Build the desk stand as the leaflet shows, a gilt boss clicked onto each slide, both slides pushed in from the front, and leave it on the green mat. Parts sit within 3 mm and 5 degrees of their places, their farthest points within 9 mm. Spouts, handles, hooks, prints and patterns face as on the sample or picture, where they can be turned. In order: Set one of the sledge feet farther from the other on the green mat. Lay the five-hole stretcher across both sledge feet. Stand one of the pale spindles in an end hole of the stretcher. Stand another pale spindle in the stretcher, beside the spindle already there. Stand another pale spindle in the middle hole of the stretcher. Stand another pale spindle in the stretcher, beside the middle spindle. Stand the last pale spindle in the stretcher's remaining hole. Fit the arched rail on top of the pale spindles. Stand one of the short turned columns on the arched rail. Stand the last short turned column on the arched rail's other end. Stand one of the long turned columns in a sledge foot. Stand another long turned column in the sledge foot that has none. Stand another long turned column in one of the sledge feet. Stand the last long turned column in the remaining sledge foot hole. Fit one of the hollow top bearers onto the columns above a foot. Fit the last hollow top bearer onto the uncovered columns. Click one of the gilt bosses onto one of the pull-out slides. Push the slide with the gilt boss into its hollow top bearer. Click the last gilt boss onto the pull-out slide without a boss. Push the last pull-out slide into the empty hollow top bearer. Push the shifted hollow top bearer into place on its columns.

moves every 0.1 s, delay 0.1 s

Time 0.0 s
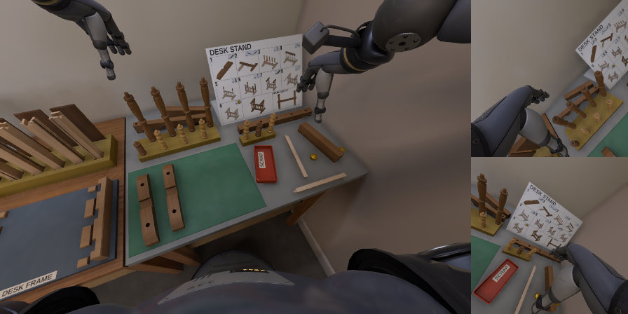C555 R545567338501600500488500599096t515488623i521606624m504606625r487607622l472604602e608492266 L432550351500600500512500401096t515512623i521394624m504394625r487393622l472396602e381539280 E494554

hold
R500499500 L500499500
R500495500e500496500 L500495500e500496500
R500491500e500491500 L500491500e500491500
R500486500e500486500 L500486499e500486500
R500483499e500482500 L500483499e500483500
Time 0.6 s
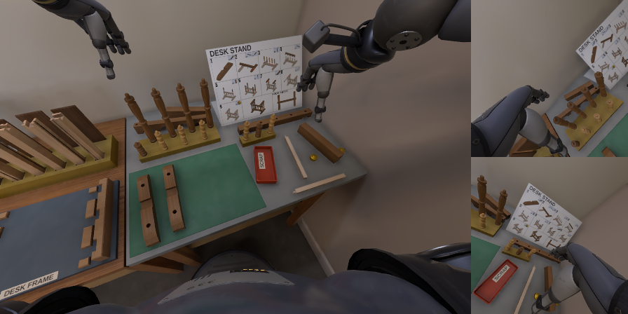C555 R545566338501600500488500599096t515488623i521606624m504606625r487607622l472604602e609492266 L432549351500600500512500401096t515512623i521394624m504394625r487393622l472396602e381539280 E494554

R500479500e500479500 L500479500e500479500
R500476500e500478499 L500476500e501477501
R500473500e501479498 L500473500e501476501
R500476500e500479499 L500476500e501478501
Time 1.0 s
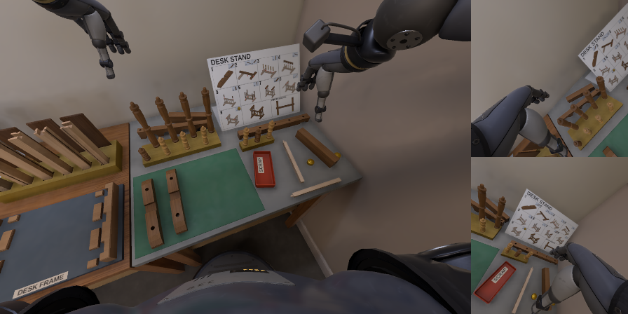C555 R545566338501600500488500599096t515488623i521606624m504606625r487607622l472604602e609491265 L432548351500600500512500401096t515512623i521394624m504394625r487393622l472396602e381537280 E494554

R500479500e500479500 L500479500e500479500
R500480500e500479500 L500480500e500480500
R500479500e500479500 L500479500e500479500
R500479499e500479500 L500478500e500479500
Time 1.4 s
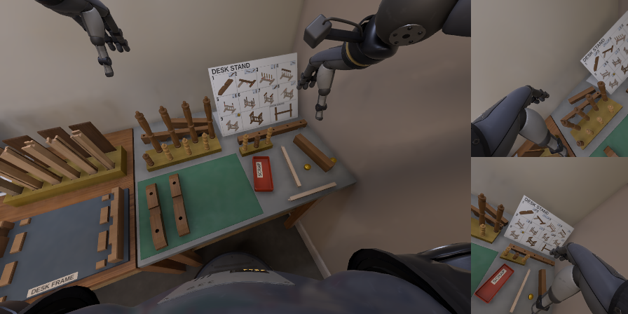C555 R545565338501600500488500599096t515488623i521606624m504606625r487607622l472604602e609492265 L432548351500600500512500401096t515512623i521394624m504394625r487393622l472396602e381538280 E494554

R500480499e500479500 L500479500e500479500
R500479500e500479500 L500479500e500479500
R500479500e500479500 L500480500e500479500
R500480500e500479500 L500480500e500479500
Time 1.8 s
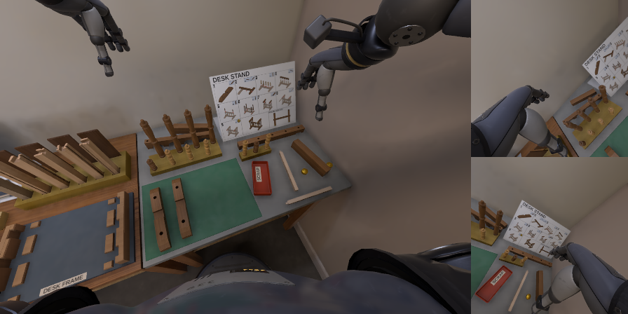C555 R545565338501600500488500599096t515488623i521606624m504606625r487607622l472604602e609492265 L432548351500600500512500401096t515512623i521394624m504394625r487393622l472396602e381538280 E494554

R500479500e500480500 L500479499e500479500
R500479500e500480500 L500479499e500480500
R500480500e500480500 L500480500e500480500
R500481500e500480500 L500481500e500481500
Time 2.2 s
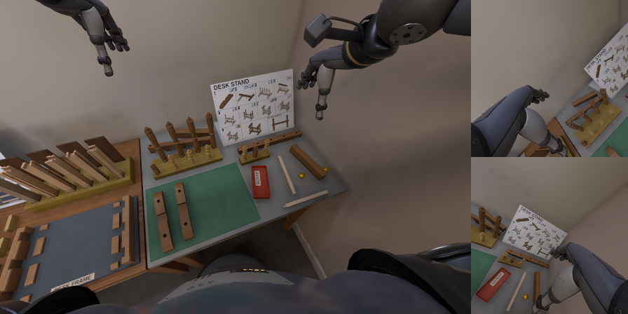C555 R545565338501600500488500599096t515488623i521606624m504606625r487607622l472604602e609492265 L432547351500600500512500401096t515512623i521394624m504394625r487393622l472396602e381538280 E494554

R500481500e500480500 L500481500e500481500
R500480500e501480500 L500480500e500480500
R500479499e501479500 L500479500e500479500
R500479499e500478500 L500478500e500478500
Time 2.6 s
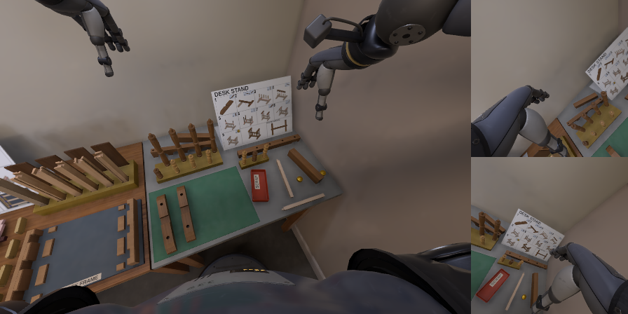C555 R545565338501600500488500599096t515488623i521606624m504606625r487607622l472604602e609492265 L432548351500600500512500401096t515512623i521394624m504394625r487393622l472396602e381538280 E494554

R500479500e500478500 L500479499e500479500
R500479500e500479500 L500479500e500479500
R500479500e500479500 L500479500e500479500
R500479500e500479500 L500479500e500479500
